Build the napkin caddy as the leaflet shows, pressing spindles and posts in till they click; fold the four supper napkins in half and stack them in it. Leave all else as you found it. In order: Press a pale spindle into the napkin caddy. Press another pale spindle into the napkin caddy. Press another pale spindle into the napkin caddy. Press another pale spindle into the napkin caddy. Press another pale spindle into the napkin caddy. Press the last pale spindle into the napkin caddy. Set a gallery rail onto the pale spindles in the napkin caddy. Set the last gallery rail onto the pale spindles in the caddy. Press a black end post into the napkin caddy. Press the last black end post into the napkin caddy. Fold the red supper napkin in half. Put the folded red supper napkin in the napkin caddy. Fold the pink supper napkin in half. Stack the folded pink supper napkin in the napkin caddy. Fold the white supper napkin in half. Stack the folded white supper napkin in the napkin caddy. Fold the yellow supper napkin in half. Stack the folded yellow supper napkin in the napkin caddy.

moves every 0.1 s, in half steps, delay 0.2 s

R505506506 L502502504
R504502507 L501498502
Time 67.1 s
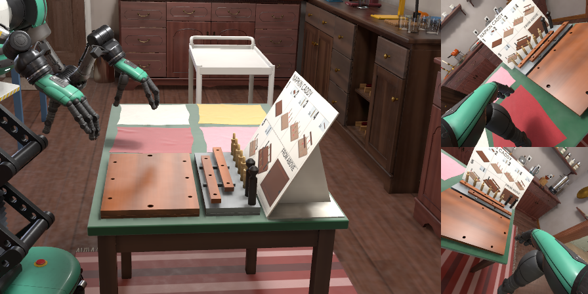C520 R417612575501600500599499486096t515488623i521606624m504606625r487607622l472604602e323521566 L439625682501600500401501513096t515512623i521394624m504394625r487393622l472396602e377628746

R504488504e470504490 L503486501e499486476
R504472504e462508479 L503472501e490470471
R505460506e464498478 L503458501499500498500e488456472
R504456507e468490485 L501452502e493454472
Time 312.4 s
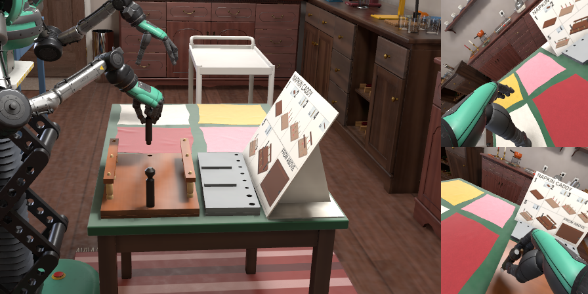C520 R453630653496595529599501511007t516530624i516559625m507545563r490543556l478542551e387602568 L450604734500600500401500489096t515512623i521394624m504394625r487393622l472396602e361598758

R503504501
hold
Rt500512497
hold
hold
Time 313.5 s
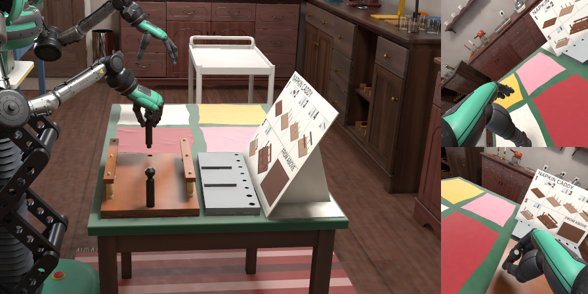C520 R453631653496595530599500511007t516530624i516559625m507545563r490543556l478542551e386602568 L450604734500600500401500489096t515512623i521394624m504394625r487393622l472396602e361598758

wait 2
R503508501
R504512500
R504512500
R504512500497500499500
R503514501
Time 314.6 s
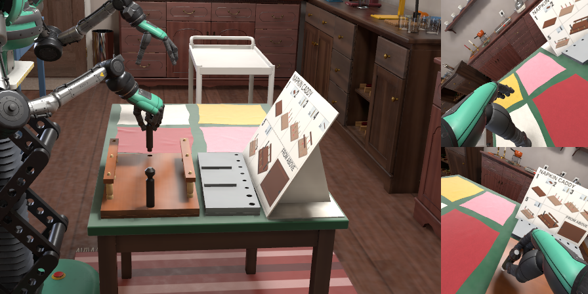C520 R454634653497596529599500511007t516530624i516559625m507545563r490543556l478542551e386603568 L450604734500600500401500489096t515512623i521394624m504394625r487393622l472396602e361598758

R503514501e483492480
R503514501e480496483
R503514501
R504512500
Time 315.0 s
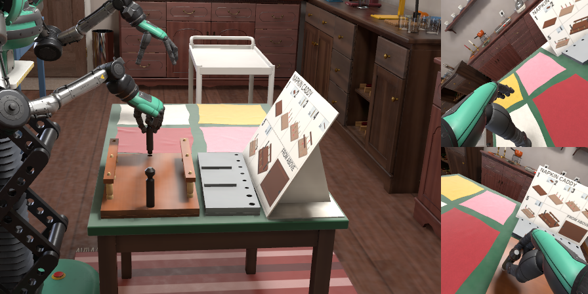C520 R454636654497596529599500511007t516530624i516559625m507545563r490543556l478542551e386602568 L450604734500600500401500489096t515512623i521394624m504394625r487393622l472396602e360597758

R504512500
R503512501
R503512501
R504512500
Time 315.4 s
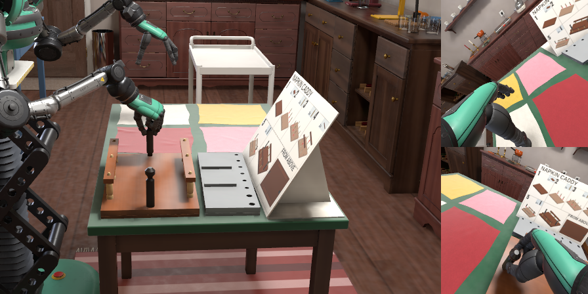C520 R454638654497596529599500511007t516530624i516559625m507545563r490543556l478542551e386602568 L450604734500600500401500489096t515512623i521394624m504394625r487393622l472396602e360597758

hold
R503506501
hold
hold
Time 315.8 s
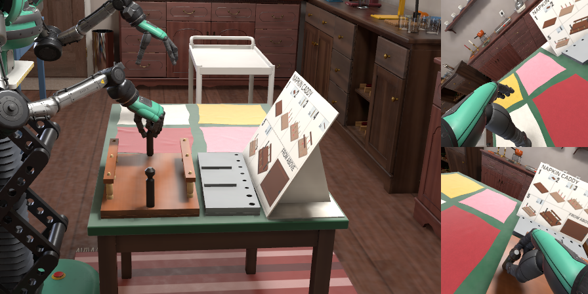C520 R454639654497596529599500511007t516530624i516559625m507545563r490543556l478542551e385602568 L450604734500600500401500489096t515512623i521394624m504394625r487393622l472396602e361597758

hold
R503506501t500516495i502485494
R504508500t500517495i502484494
R504512500
R503512501i503484494
R502512499
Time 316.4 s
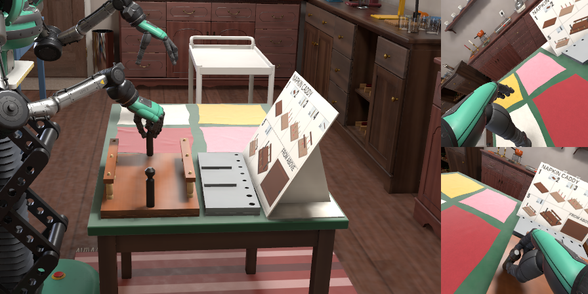C520 R454640654497596529599500511007t515530624i516559625m507545563r490543556l478542551e385603568 L450604734500600500401500489096t515512623i521394624m504394625r487393622l472396602e361597758

R502512499
hold
hold
R503512501
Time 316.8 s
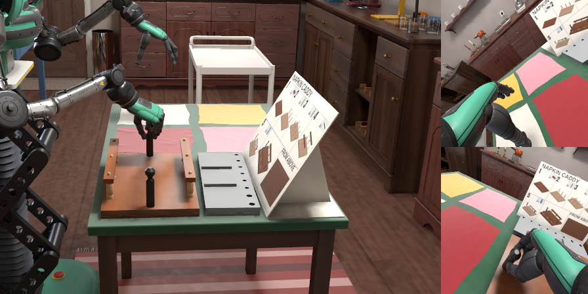C520 R454640654497596529599500511007t516530624i516559625m507545563r490543556l478542551e385603568 L449604734500600500401500489096t515512623i521394624m504394625r487393622l472396602e360597758

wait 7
R504504500500500500500
R504506500
R503508501
R503502501
hold
hold
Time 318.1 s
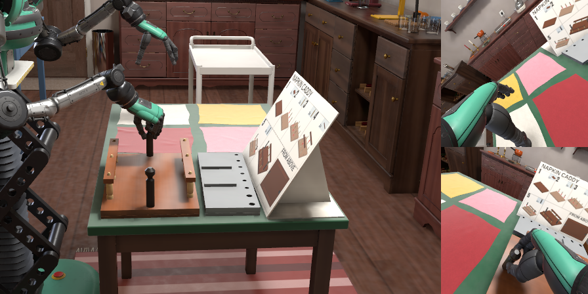C520 R454640653497596529599500511007t516530624i516559625m507545563r490543556l478542551e385603568 L449604734500600500401500489096t515512623i521394624m504394625r487393622l472396602e361597758

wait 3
Rt501515495i502485495
Rt501507498i501493498
Rt500499500i500501500
Rt500499500
Rt500499500i500501500
Rt500498500i500502500
Rt500496500i500504500
Rt500491500i499511500m500498503r500498504l501498504
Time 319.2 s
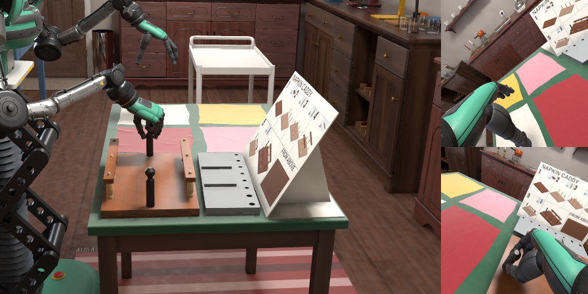C520 R454640654497596529599500511011t515527624i516562626m507545563r490543556l478542551e385603568 L450604734500600500401500489096t515512623i521394624m504394625r487393622l472396602e361597758

Ri499511500m500499504r500499504l500499503
Rt500496500m500499509r500498507l501498506
Rm500500506l500499503
Rm500500506r500500504l500500503
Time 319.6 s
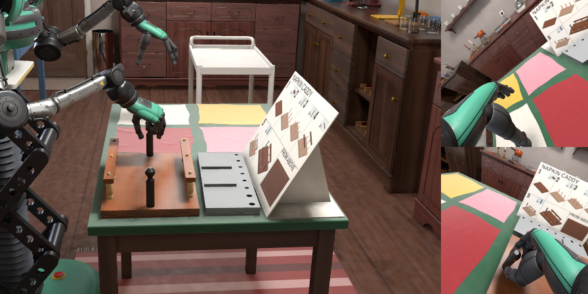C520 R454640654497596529599500511023t515520624i515572626m507544566r490541559l478541554e385603568 L450604734500600500401500489096t515512623i521394624m504394625r487393622l472396602e361597758

Rr500500502l500500502
Rr500500502
hold
Rr500500501l501500501
hold
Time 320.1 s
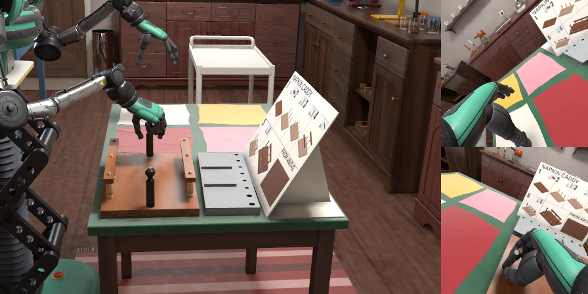C520 R454640654497596529599500511024t515520624i515574626m507543574r490540565l478539558e385603568 L450604734500600500401500489096t515512623i521394624m504394625r487393622l472396602e361597758

hold
R503498501
R503488501
R504476500
R504468500
R504460500
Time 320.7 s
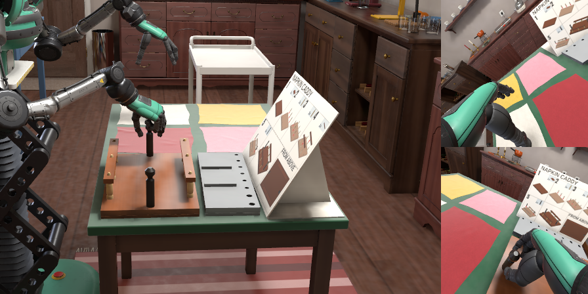C520 R454637654497596529599500511024t515520624i515574626m507543574r490540566l479539559e385602568 L450604734500600500401500489096t515512623i521394624m504394625r487393622l472396602e361597758

R503458501
R503456501
R504456500
R504460500
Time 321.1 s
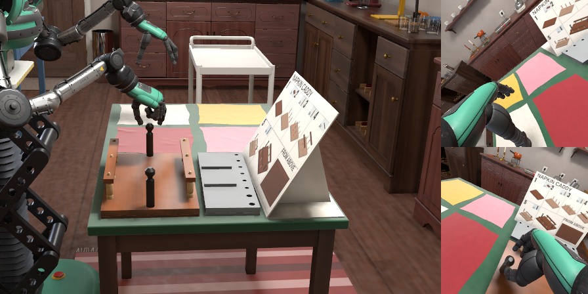C520 R453628653497596529599499511024t515520624i515574626m507543574r490540566l479539559e387602568 L450604734500600500401500489096t515512623i521394624m504394625r487393622l472396602e361597758

R504466503
R504478503
R504488500
R504496500
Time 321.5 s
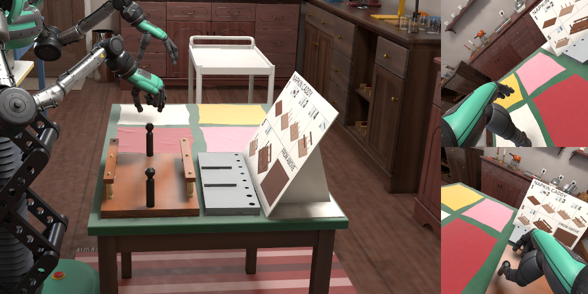C520 R453619654497596529599500511024t515520624i515574626m507543574r490540566l479539559e390601569 L450604734500600500401500489096t515512623i521394624m504394625r487393622l472396602e361597758

hold
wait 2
Rt500497501i500505501m499500504r500500501
Rt499487502i501513502m499502520r500497512l501498506
Rt500477501i502521501m498522542r498512541l501500526
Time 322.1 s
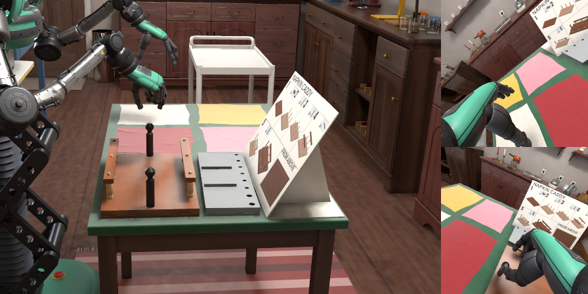C520 R454618653497596529599500511024t515519624i515574626m507543574r490540566l479539559e391601569 L450604734500600500401500489096t515512623i521394624m504394625r487393622l472396602e361597758

Rt500474498i504522498m497555544r495544553l497523545
Rt500481497i505518497m499553528r497568538l492558538
Rm500535507r500546515l491559517
Rm501517500r501522500l496540496
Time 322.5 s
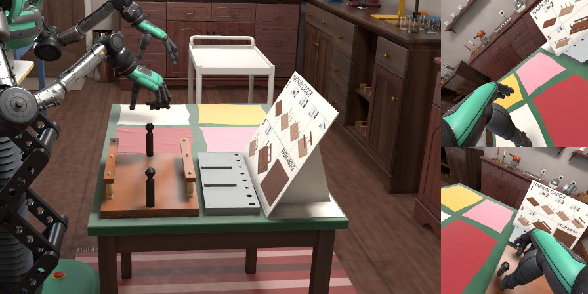C520 R454618653497596529599500511080t515494625i518598626m503580623r487566618l477549599e391601569 L450604734500600500401500489096t515512623i521394624m504394625r487393622l472396602e361597758

Rr501509498l500515494
R504504503t500502501i500493501m500495500r500502499l502493503 L504504500t500498501i500502501m500503500r500503500l500502501
R503504510498500501500t500508502i500487502m500488500r500493499l501491504 L504512498t500492501i500508501m500508500r500509500l500506503
R502506521494500501500t500513501i500485501m500488500r500489500l500491504 L504522496497502499500t500489501i500511501m500512500r500512500l500508504
